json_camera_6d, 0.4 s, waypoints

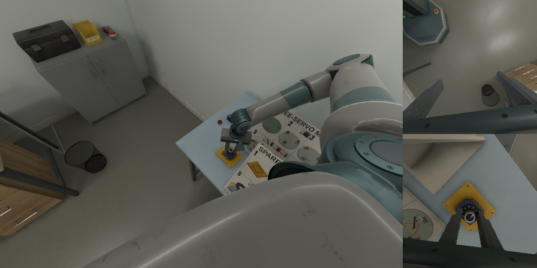R 152 87 800, 0 54 84, -99 -13 8, 34. L -655 121 333, 0 54 84, -90 36 -23, 128. Base. Head -25 57. Camera 780, 0 -54 -84
{"right": {"position": [0.152, 0.087, 0.800], "rotation": [-0.151, 0.835, -0.529, -0.989, -0.129, 0.078], "gripper": 0.034}, "left": {"position": [-0.655, 0.121, 0.333], "rotation": [0.427, 0.761, -0.488, -0.904, 0.360, -0.231], "gripper": 0.128}, "base": [0.000, 0.000, 0.000], "head": [-0.441, 1.000]}

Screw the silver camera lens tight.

{"right": {"position": [0.152, 0.087, 0.800], "rotation": [0.224, 0.823, -0.522, -0.975, 0.187, -0.123], "gripper": 0.034}, "left": {"position": [-0.655, 0.122, 0.333], "rotation": [0.427, 0.762, -0.487, -0.904, 0.360, -0.230], "gripper": 0.128}, "base": [0.000, 0.000, 0.001], "head": [-0.439, 1.000]}
